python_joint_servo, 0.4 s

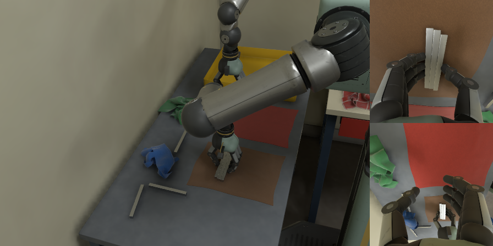R joints 98 37 -124 115 -60 -6 -15, 439 -189 158, 0 1 -100, -100 0 0, 49, tips 0 -34 145, 23 32 146, 0 33 146, -23 33 146. L joints 63 23 -104 98 -68 -29 -16, 386 75 19, 1 0 -100, 100 1 1, 31, tips 0 29 145, 23 -19 146, 0 -19 146, -23 -19 146. Torso joints 872. Base. Camera 96 1051 998, 32 -72 -61, -93 -35 -7
right.servo_j([1.712, 0.647, -2.171, 2.012, -1.045, -0.108, -0.271])
right.gripper.move(0.049)
right.move_thumb(0.000, -0.034, 0.145)
right.move_index(0.023, 0.032, 0.146)
right.move_middle(0.000, 0.033, 0.146)
right.move_ring(-0.023, 0.033, 0.146)
left.servo_j([1.093, 0.396, -1.817, 1.717, -1.193, -0.508, -0.280])
left.gripper.move(0.031)
left.move_thumb(0.000, 0.029, 0.145)
left.move_index(0.023, -0.019, 0.146)
left.move_middle(0.000, -0.019, 0.146)
left.move_ring(-0.023, -0.019, 0.146)
torso.move(0.872)
base.move(0.000, 0.000, 0.000)

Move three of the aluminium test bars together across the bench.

right.move_index(0.023, 0.033, 0.146)
left.servo_j([1.094, 0.397, -1.817, 1.719, -1.193, -0.508, -0.278])
left.move_thumb(0.000, 0.030, 0.145)
left.move_index(0.023, -0.021, 0.146)
left.move_middle(0.000, -0.020, 0.146)
left.move_ring(-0.023, -0.020, 0.146)
